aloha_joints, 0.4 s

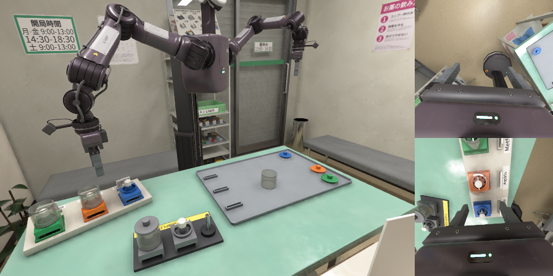R joints 57 140 -111 87 -47 26 -16, -74 -683 165, 0 0 -100, -85 52 0, 72. L joints 145 42 -137 99 -80 36 134, 483 284 376, 0 0 -100, 0 -100 0, 110. Torso joints 841. Base. Camera 465 -1060 452, -37 86 -35, 93 38 -5
[2.528, 0.731, -2.387, 1.724, -1.398, 0.636, 2.333, 1.00, 0.995, 2.449, -1.933, 1.524, -0.827, 0.460, -0.278, 0.66, 0.841, 0.000, 0.000, 0.000]

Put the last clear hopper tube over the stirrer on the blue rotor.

[2.523, 0.727, -2.385, 1.722, -1.396, 0.636, 2.335, 1.00, 0.749, 2.560, -1.944, 1.950, -0.542, 0.344, -0.009, 0.66, 0.842, 0.000, 0.000, 0.000]
